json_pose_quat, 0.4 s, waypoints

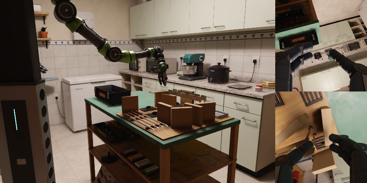R 275 -831 187, 3 -10 -99, 97 23 0, 32, tips 0 -25 146, 12 24 147, -12 24 147. L 440 78 290, 53 -60 -60, 85 41 34, 33, tips 0 26 146, 12 -25 147, -12 -25 147. Base. Camera -1233 -613 440, 98 -2 -20, -2 -100 -2
{"right": {"position": [0.275, -0.831, 0.187], "rotation": [0.041, 0.621, 0.782, -0.031], "gripper": 0.032, "thumb": [0.000, -0.025, 0.146], "index": [0.012, 0.024, 0.147], "middle": [-0.012, 0.024, 0.147]}, "left": {"position": [0.440, 0.078, 0.290], "rotation": [0.438, 0.535, 0.717, -0.090], "gripper": 0.033, "thumb": [0.000, 0.026, 0.146], "index": [0.012, -0.025, 0.147], "middle": [-0.012, -0.025, 0.147]}, "base": [0.000, 0.000, 0.000]}

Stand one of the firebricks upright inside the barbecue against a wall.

{"right": {"position": [0.300, -0.822, 0.185], "rotation": [0.041, 0.611, 0.790, -0.033], "gripper": 0.033, "index": [0.012, 0.025, 0.147], "middle": [-0.012, 0.025, 0.147]}, "left": {"position": [0.439, 0.078, 0.290], "index": [0.012, -0.024, 0.146], "middle": [-0.012, -0.024, 0.146]}}
